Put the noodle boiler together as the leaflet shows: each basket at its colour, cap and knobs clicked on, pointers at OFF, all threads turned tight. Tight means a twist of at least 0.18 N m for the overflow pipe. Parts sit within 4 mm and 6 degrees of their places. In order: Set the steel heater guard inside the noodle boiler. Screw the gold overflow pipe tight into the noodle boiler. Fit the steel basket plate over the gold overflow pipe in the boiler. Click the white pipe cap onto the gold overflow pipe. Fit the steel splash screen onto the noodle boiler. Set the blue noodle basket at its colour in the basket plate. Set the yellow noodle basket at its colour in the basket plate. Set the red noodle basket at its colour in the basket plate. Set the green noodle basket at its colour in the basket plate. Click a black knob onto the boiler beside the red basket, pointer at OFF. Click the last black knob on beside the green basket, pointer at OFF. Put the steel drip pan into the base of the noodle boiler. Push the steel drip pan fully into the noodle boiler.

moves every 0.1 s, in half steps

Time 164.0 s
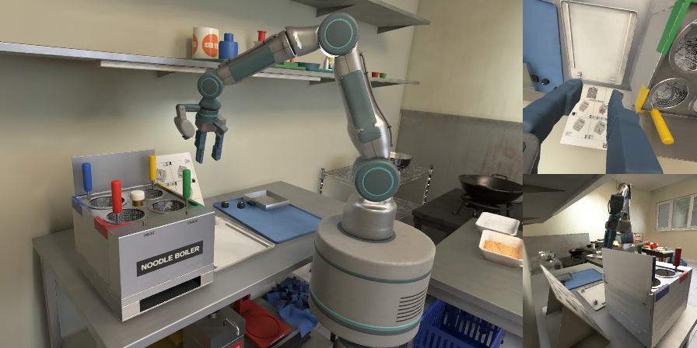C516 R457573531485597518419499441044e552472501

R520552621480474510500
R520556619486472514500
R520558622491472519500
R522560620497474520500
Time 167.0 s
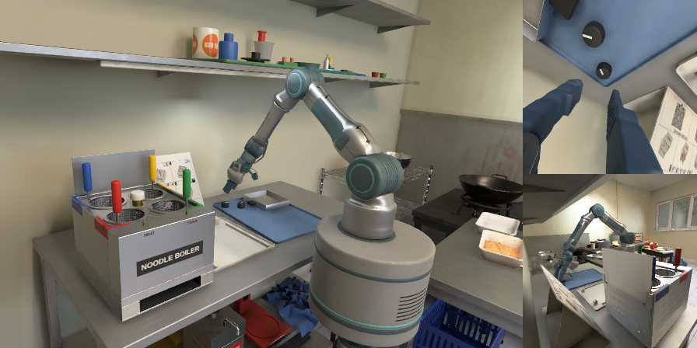C516 R470629624453586520461500408044e540505559

R496518502
R492536506503498501500
R490546506
R489548505500498500500
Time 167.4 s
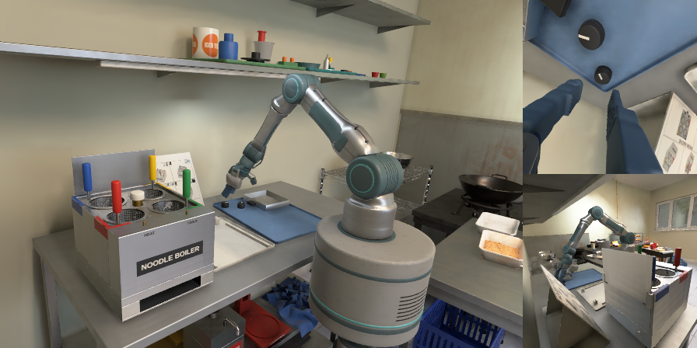C516 R469636626452586520462500407044e538510561

R489540504500498500500
R493538503
R493534503
R494526502
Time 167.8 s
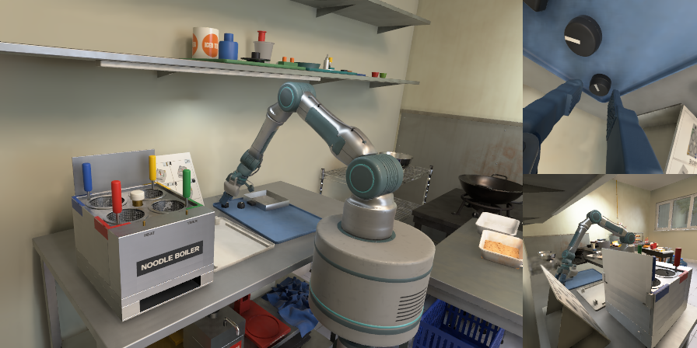C516 R466645627452586519463500407044e535517564

R496516500
R501508497
hold
hold
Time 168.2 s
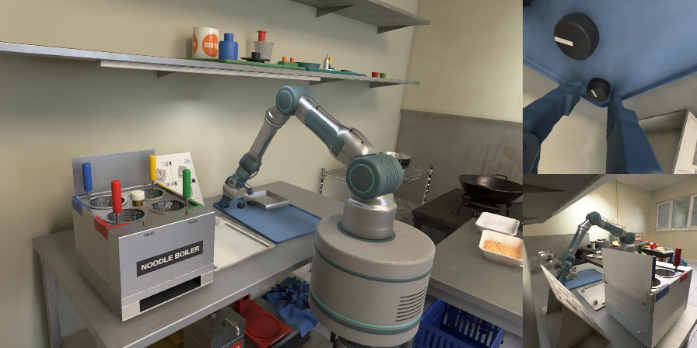C516 R465648627452586519463500407044e534519565

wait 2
R503498501
R503498503
R504498505
R504498505499500503460
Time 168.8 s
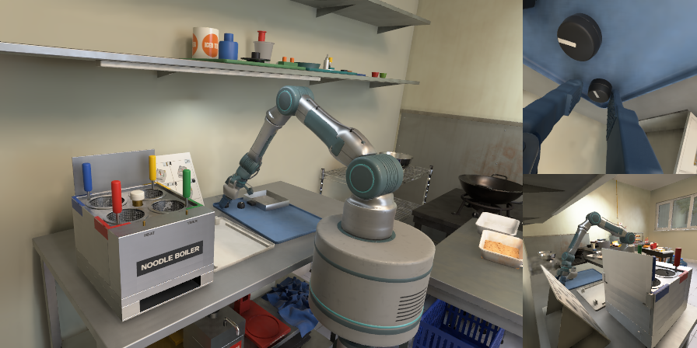C516 R466648628452586519463500407044e534520566

R503498503500500500460
R503498501500500500460
R501496497500500500466
R502494499
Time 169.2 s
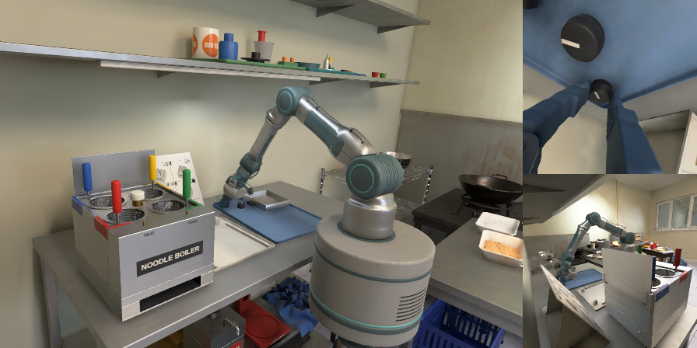C516 R466648628452586519463500407033e534520566

R502484499
R500468496
R500446485500496500500
R496428469500492500500
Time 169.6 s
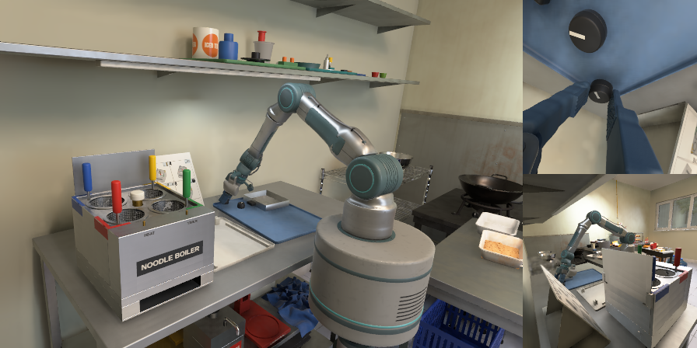C516 R466642627452586519464500407033e535516564

R490418440500484500500
R484416410500478500500
R480420389500472500500
R477424375498466501500
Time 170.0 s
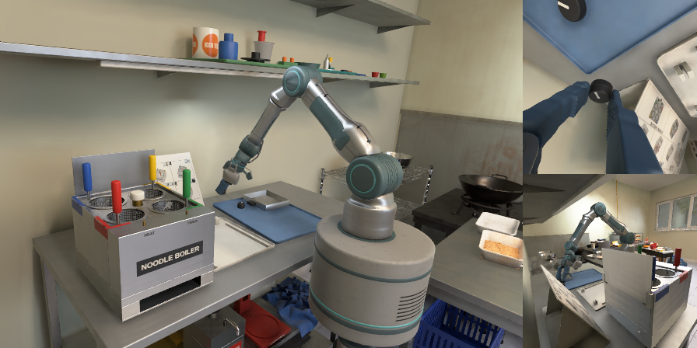C516 R462625611450585512477501403033e538501553

R475432372498460500500
R475436368498456500500
R476438366498454500500
R477438364498450498500
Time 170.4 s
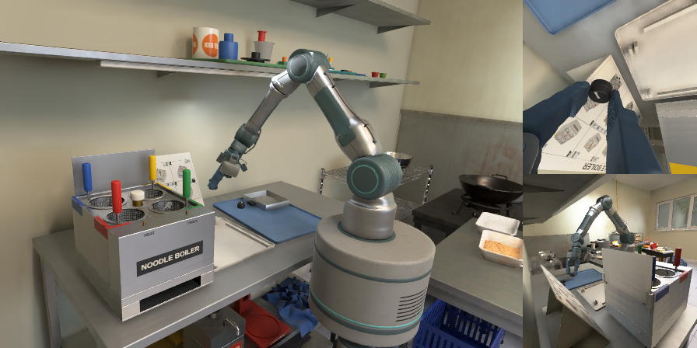C516 R457612585448585497506501400033e540490540

R477440366498448500500
R477442367498446500500
R477442364498444500500
R477440364498442499500
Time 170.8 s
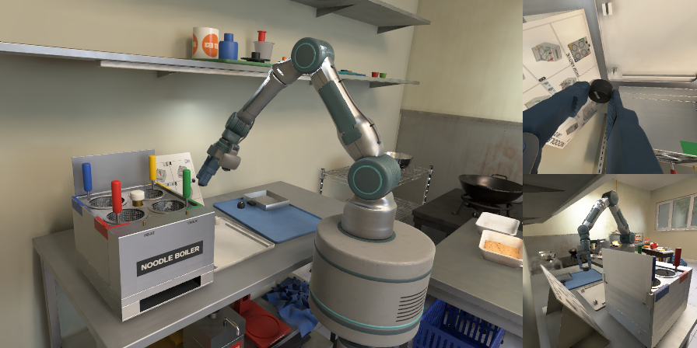C516 R452600557453586479543501410033e541483528

R478440365499442502500
R479442365499442502500
R480442364497442500500
R479444365497444500500
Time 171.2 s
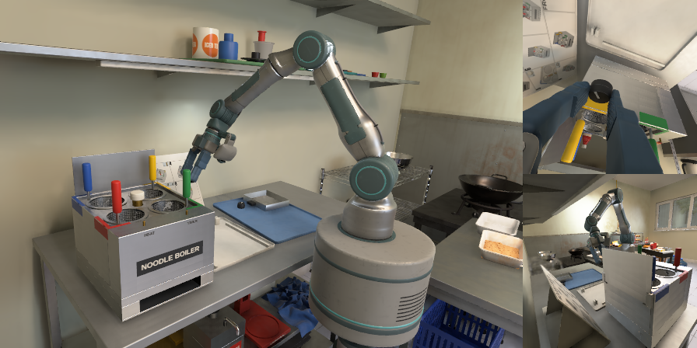C516 R447589529466586462575501434033e540480518

R477446364497444500500
R479448363498446501500
R479452362498446501500
R481456361498448501500
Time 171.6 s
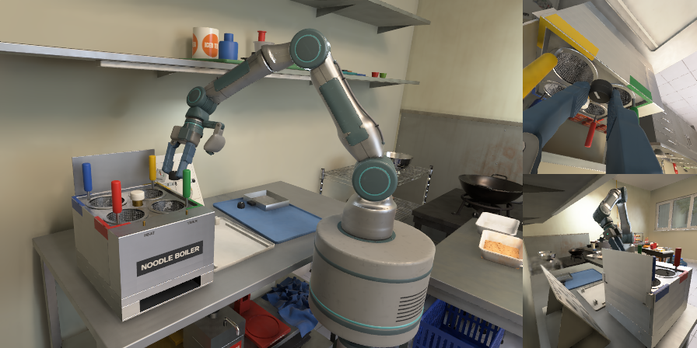C516 R442578502483586452594501467033e535481509

R482464360498452501500
R489470359498456500500
R495480359498460500500
R499492360498464500500
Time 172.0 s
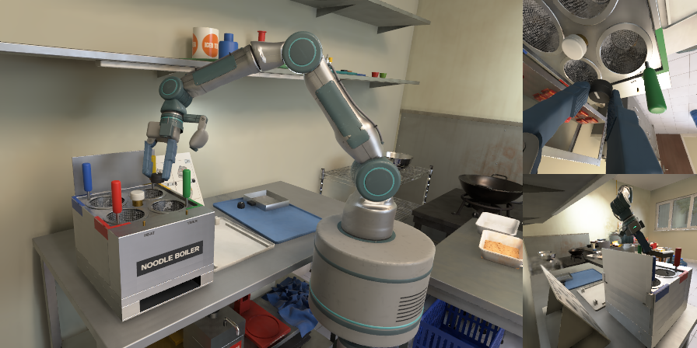C516 R439573473499586449600500499033e528484498

R503508370498470500500
R505520386498476500500
R506528412498482502500
R506530436498488502500
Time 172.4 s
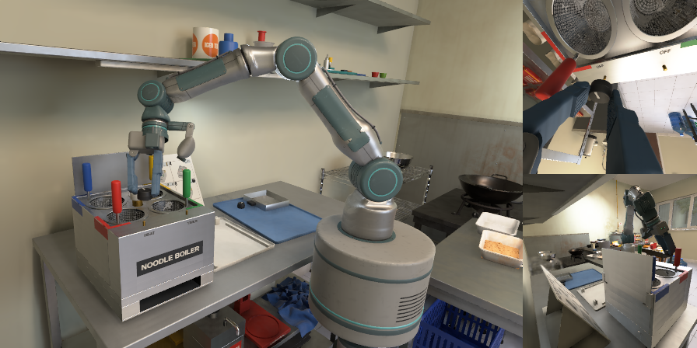C516 R439576449509586450598500518033e523489488

R505526460498492502500
R503516476
R502508490500498500500
hold
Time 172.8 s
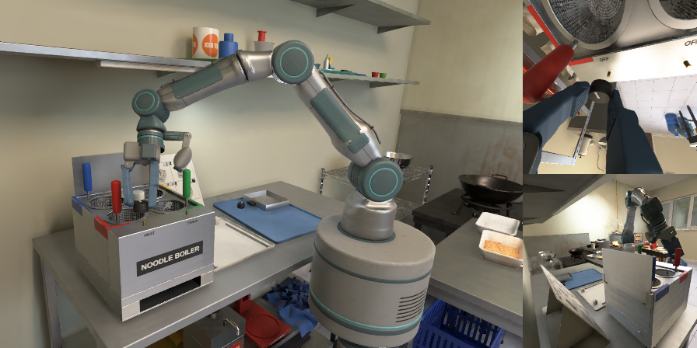C516 R439581443511586449598500522033e520491486

R504498499
hold
hold
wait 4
R504496501
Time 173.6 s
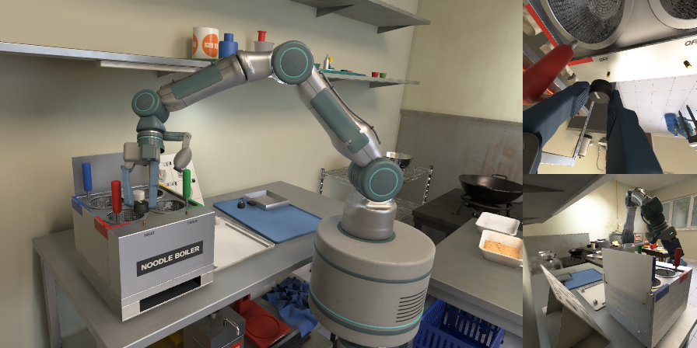C516 R439581443511586450598500522033e520491486

hold
hold
hold
R508504502500498500500
R512510503
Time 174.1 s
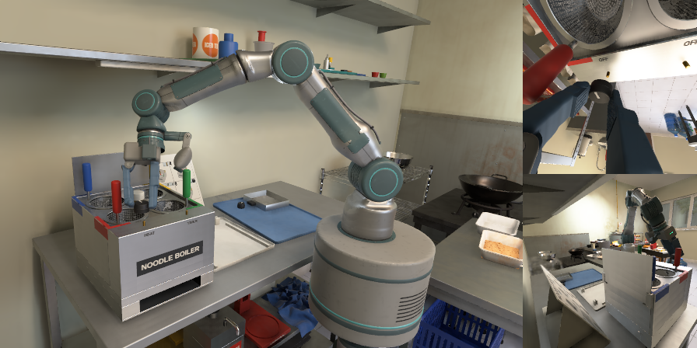C516 R439581444511586450597500522033e521491486

R510520502500498500500
R506522501500498500500
R504524501
R504518501
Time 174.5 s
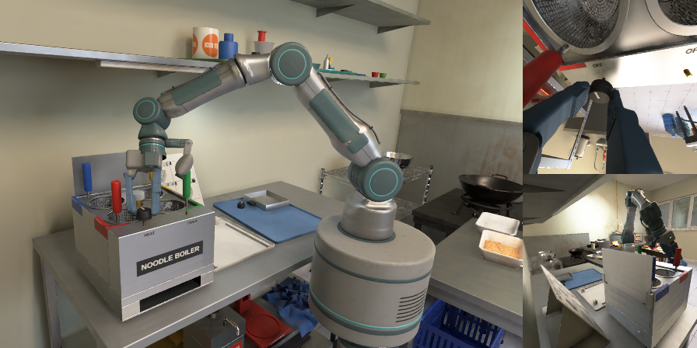C516 R440586444512585450597500524033e519492486

R504512499
R504508499
hold
hold
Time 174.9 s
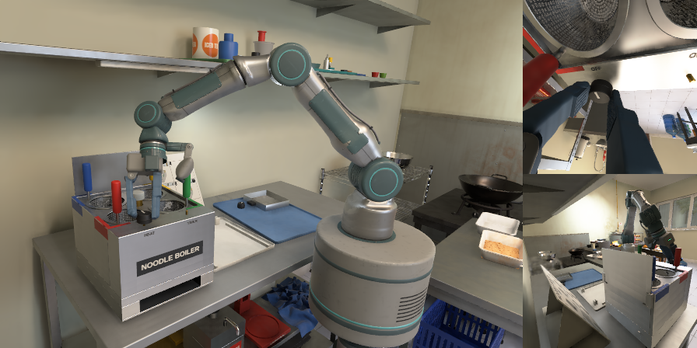C516 R441588444512585449597501523033e519493486

R504496499
R504486499
R504472499
R502464500
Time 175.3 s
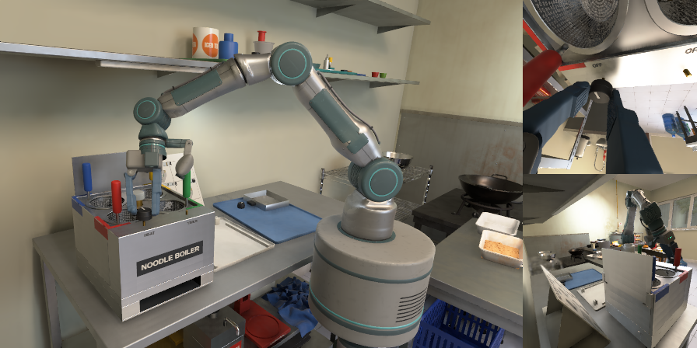C516 R441585444512586450597500523033e520492486

R502468500
R502478499
R502488499
hold
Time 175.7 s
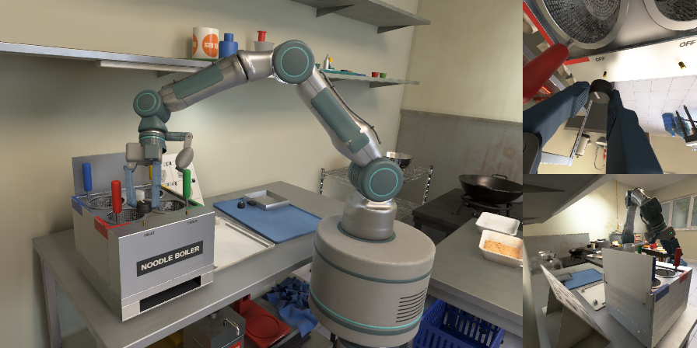C516 R440581444512586450597500523033e521491486

hold
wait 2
R504504499
R503512497499500498500
R503522497
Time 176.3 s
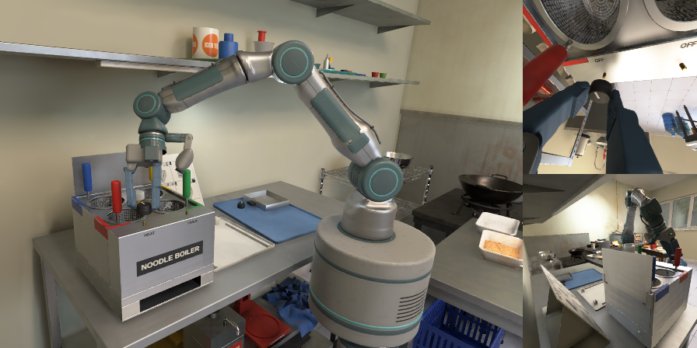C516 R441583444513585449597499523033e520492486

R502524499
R504522501
R504516501
R502510499
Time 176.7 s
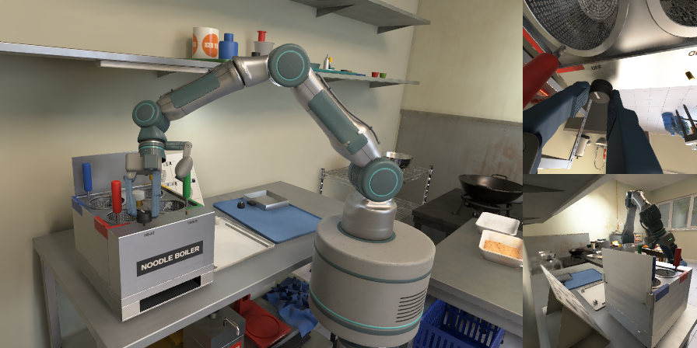C516 R441588444513585449597499524033e518493486

R502506499
hold
hold
hold
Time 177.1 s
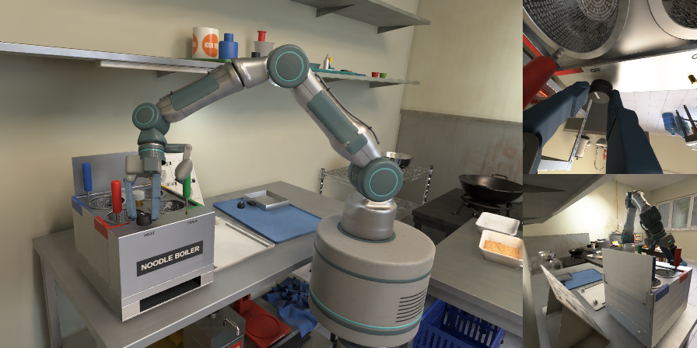C516 R440589444513585449597499523033e518494486

R504502499
R502506499
R504510499
R504512499
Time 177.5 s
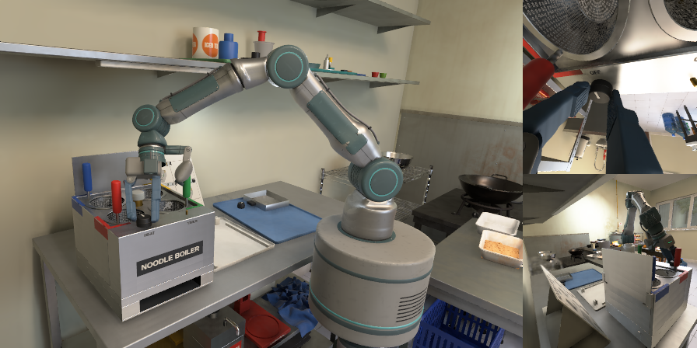C516 R440590444513585449597500524033e518494486

R504514499
R504516499
hold
hold
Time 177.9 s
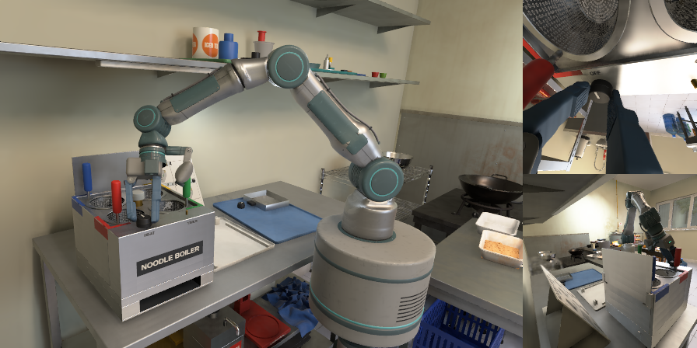C516 R440590444512585449597500524033e517494486

R504508499
R504502499
R504496499
R504492499
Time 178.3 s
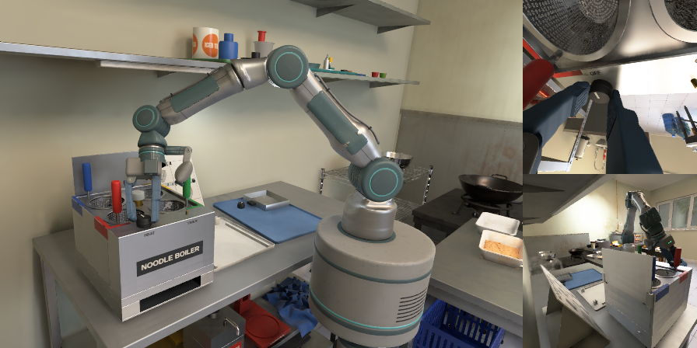C516 R440590444513585449597500524033e518494486

R504490499
hold
hold
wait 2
R504492499500498502510
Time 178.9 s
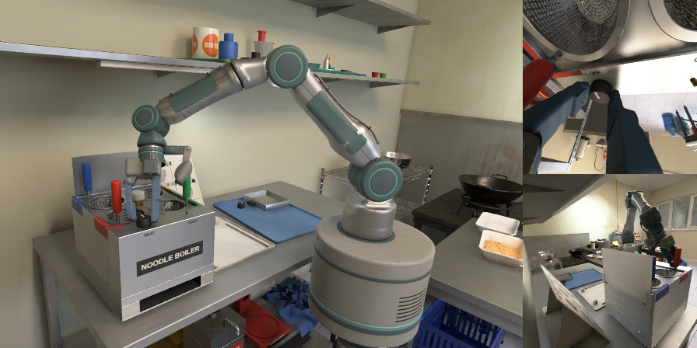C516 R440590444513585449597499524033e518494486

R504492499500498502508
R504492499500500500500
hold
R504496501
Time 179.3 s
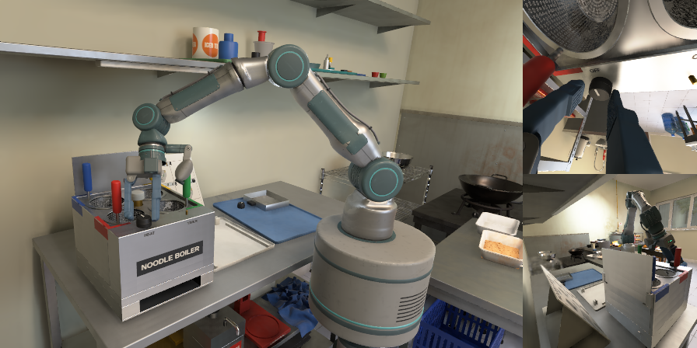C516 R441589444513585449597499524041e518494486

R507490504
R508472508
R504450516
R503432528502506500503
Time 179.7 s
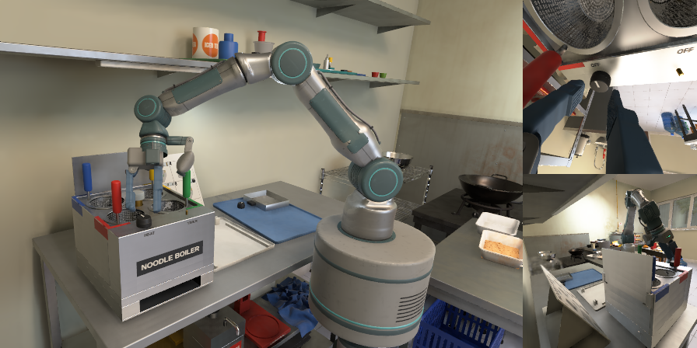C516 R441582446513585449597499523041e520492487

R508422541506514501500
R519418562508528500500
R528416585513540496500
R536424608517552492500
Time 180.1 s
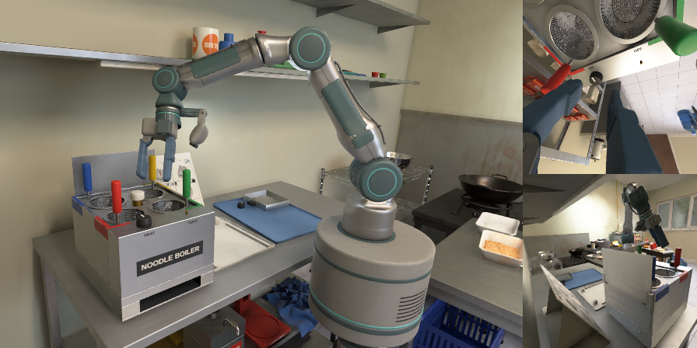C516 R445566461503589454600497500044e532482492

R544436618519562487500
R549458624519570481500
R551482627520574478500
R552508628520578472500
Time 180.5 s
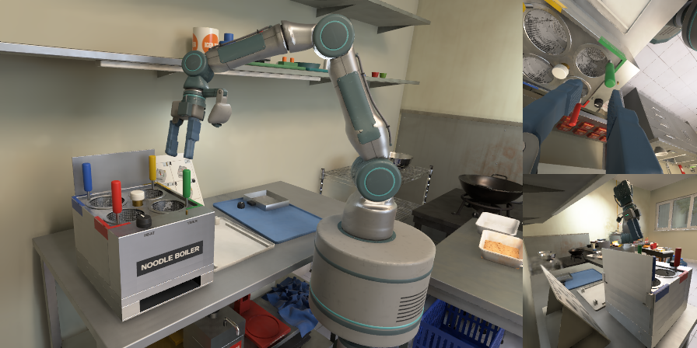C516 R455559487495594467586488451044e548473497

R553530628521584470500
R552546627522586468500
R551554622522588468500
R550558618525588468500
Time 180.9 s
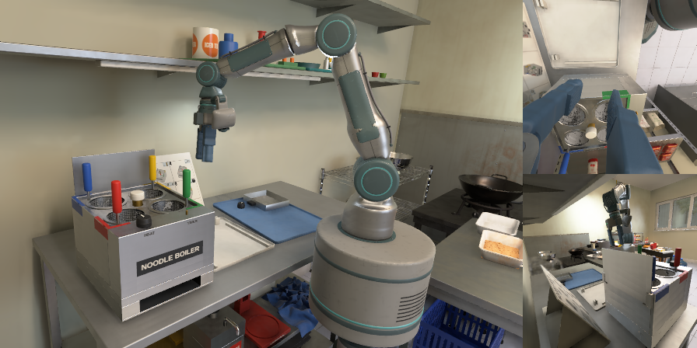C516 R465569513500598482537483409044e551472502

R550560617527588472500
R548560617528590476500
R546556620530590479500
R542552622532590484500
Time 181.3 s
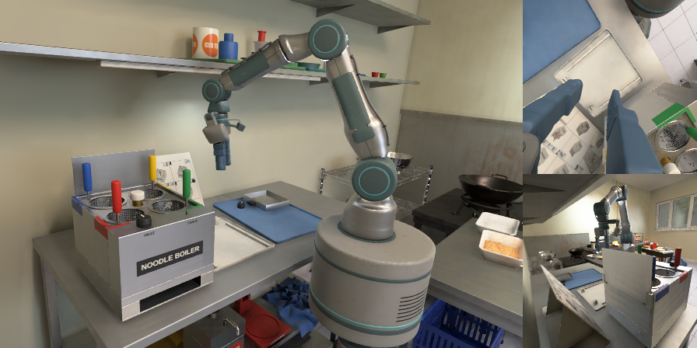C516 R474581537511599498473501404044e548474508

R537546625534590488500
R534542628536590493500
R530540632537588496500
R530540635538586501500
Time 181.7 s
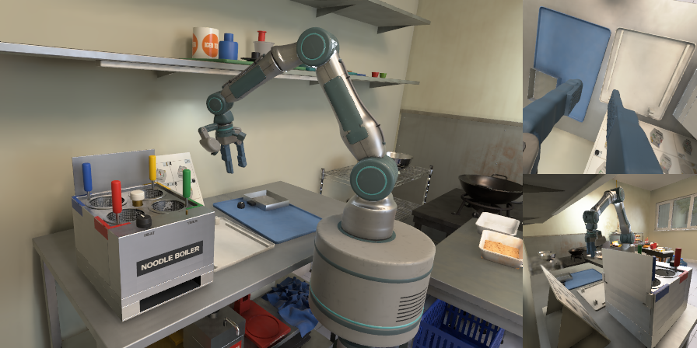C516 R481589564519597512422523442044e542479517

R527540638540586504500
R526540640540582506500
R526542638540578508500
R523544637540574512500
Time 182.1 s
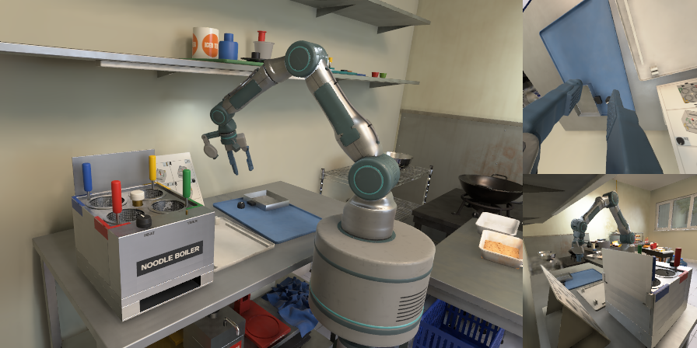C516 R486598592527593524404527502044e536487529

R519546637539568514500
R513554631537562513500
R506564625533554513500
R496574607530544513500
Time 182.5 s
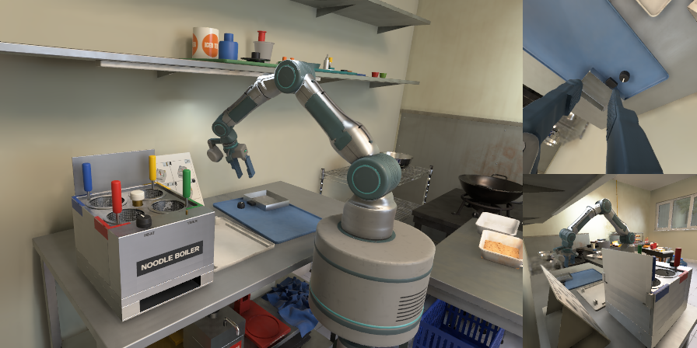C516 R488610619531589533413512548044e530500543

R486580585525534511500
R480578559520524507500
R480570539515516505500
R486554522511508505500
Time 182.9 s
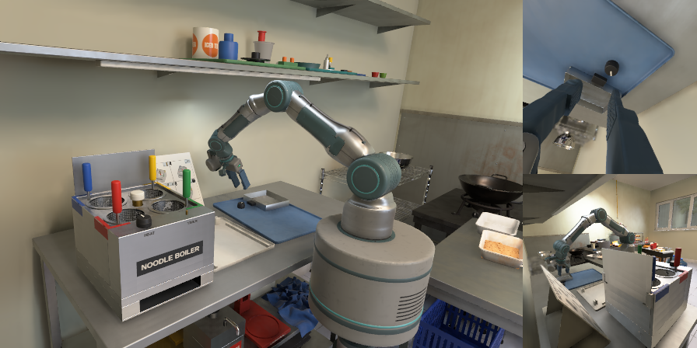C516 R484625631533586538422502563044e523516552

R491538512507504502500
R497520505504502502500
hold
hold
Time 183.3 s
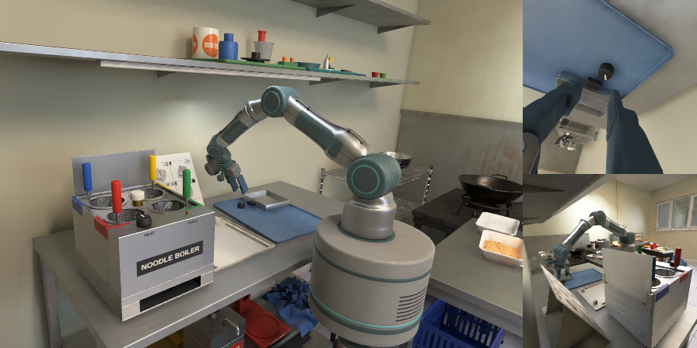C516 R483629632533585540423500564044e521520553

hold
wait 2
R504508502
R505520506
R509536511498502501500
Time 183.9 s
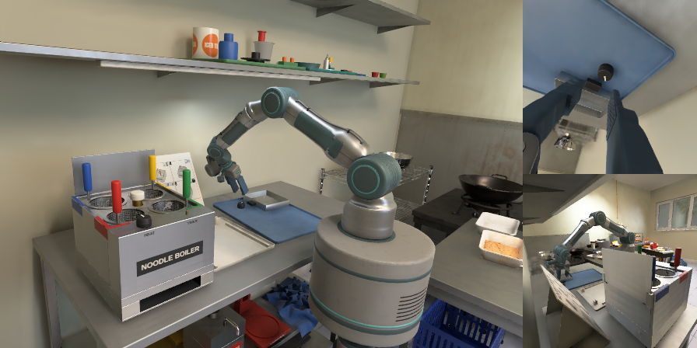C516 R483631633533585540423500564044e520522554

R510546512
R510546512501502502500
R508542509501502502500
R509536508
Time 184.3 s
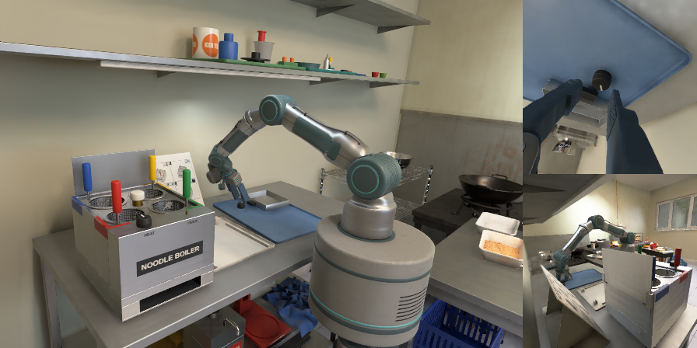C516 R485641635533586539424500565044e519529557

R509534508
R510526505
R505518503
hold
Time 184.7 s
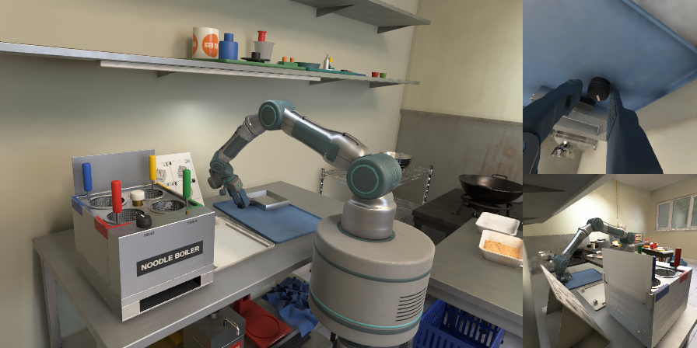C516 R486647637533586539424500565044e519533559

hold
hold
R504498499
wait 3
R503496497
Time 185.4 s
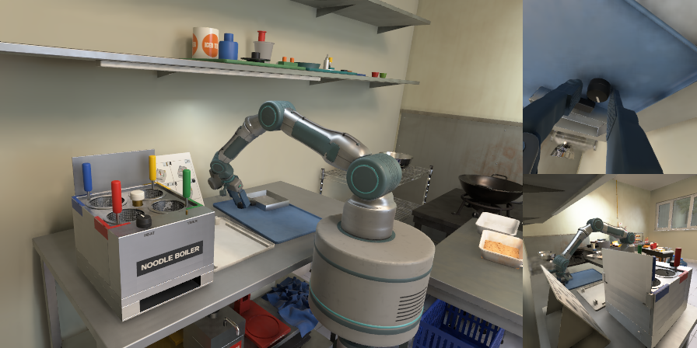C516 R486648637533586539424500565044e519533559

R506496495
R506498495
R507498496499500498460
R506498498499500498460
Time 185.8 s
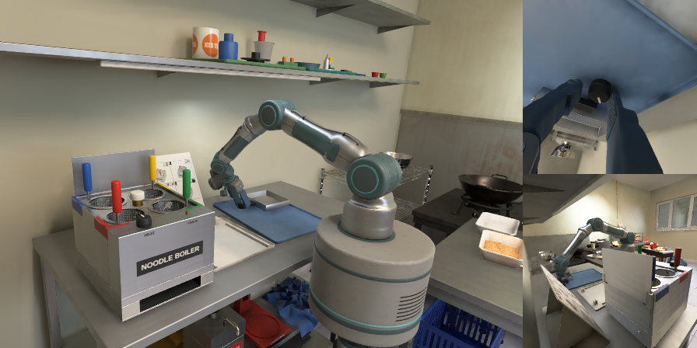C516 R487648636534586539424500565044e519533559

R503496497500500500460
hold
R502496499
hold
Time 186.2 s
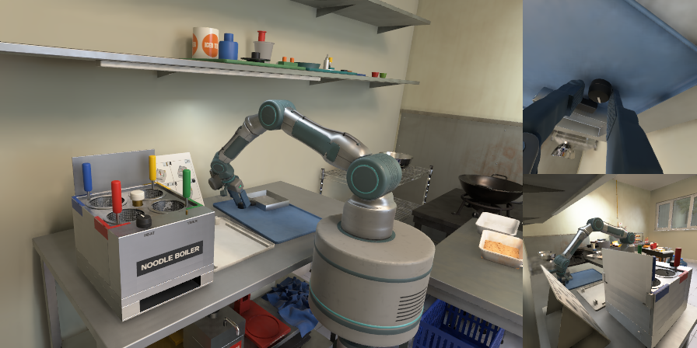C516 R487648636534586539424500565034e519532559

R503498500500500500460
hold
R502494499
R500484497
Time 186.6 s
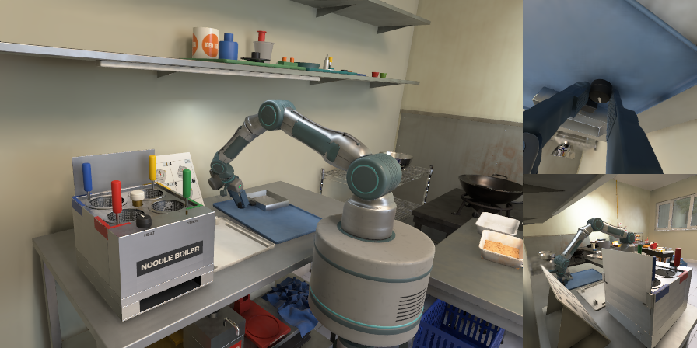C516 R487647636534586539424500565033e519533559

R498470494
R500450484500498500500
R505434469500496500500
R518422443500494500500
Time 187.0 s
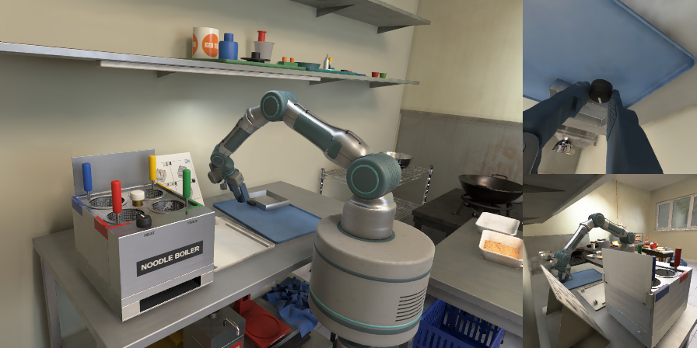C516 R487637631533586540423500563033e520524556

R528416420500490500500
R527420399500486500500
R522426387499484498500
R514432379499480498500
